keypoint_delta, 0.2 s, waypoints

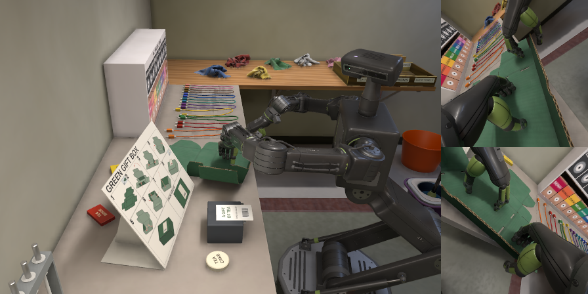R 164 776 1421, 1 100 1, -99 0 10, 48, tips 15 15 124, 21 78 125, 4 78 125, -13 79 122, -28 80 109. L 59 787 1288, -1 100 0, 7 0 -100, 69, tips 15 -6 125, 21 -93 125, 4 -88 125, -13 -89 121, -27 -91 108. Base. Camera 804, 1 49 87, 100 -2 0

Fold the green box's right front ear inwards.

R498500500505499499496500500t500500500i500500500m500500500r500500500l500500500 L500513497503498491502500506t500507499i500504500m500496501r500500500l500500500 B500500500
